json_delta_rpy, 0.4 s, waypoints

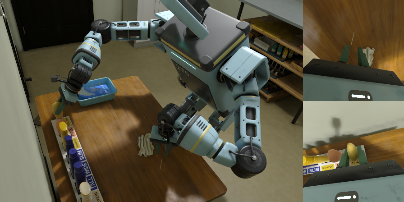R 699 -218 809, 61 -8 -79, -13 -99 0, 24. L 411 204 773, 0 -4 -100, 71 -70 3, 26. Base. Camera 899 719 1598, -48 -61 -62, -82 57 7

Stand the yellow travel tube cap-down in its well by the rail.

{"right": {"position": {"x": 4.5, "y": -0.8, "z": -4.4}, "rotation": {"roll": 0.2, "pitch": -0.1, "yaw": -0.1}, "grip": 0.19}, "left": {"position": {"x": 0.3, "y": 5.4, "z": -5.3}, "rotation": {"roll": 2.4, "pitch": -0.1, "yaw": 0.6}}, "base": {"forward": 0.6, "left": 0.7, "turn_left": 0.1}}
